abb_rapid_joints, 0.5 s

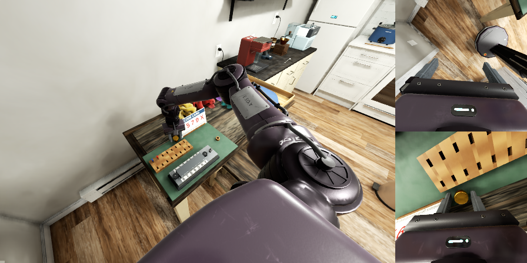R joints 91 35 -121 66 -61 13 -35, 577 -300 34, 0 0 -100, 36 93 0, 46. L joints 155 38 -143 102 -76 44 89, 468 275 367, 0 0 -100, -74 -67 0, 110. Torso joints 840. Base. Head -42 48. Camera 115 -53 660, 50 -45 -74, -67 -75 0
T_ROB_R: MoveAbsJ [90.9,35.3,-121.2,65.7,-61.5,12.6,-35.5], vmax, fine, tool0;
T_ROB_R: g_MoveTo 46.2;
T_ROB_L: MoveAbsJ [154.5,37.8,-143.2,102.5,-76.4,43.9,88.7], vmax, fine, tool0;
T_ROB_L: g_MoveTo 110.0;
Set_torso [840.4];
Set_base [0.0,0.0,0.0];
Set_head [-41.8,47.9];

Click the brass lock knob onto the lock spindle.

T_ROB_R: MoveAbsJ [91.4,35.2,-121.1,65.8,-62.1,12.8,-35.5], vmax, fine, tool0;
T_ROB_R: g_MoveTo 0.3;
Set_base [0.0,-0.1,0.0];
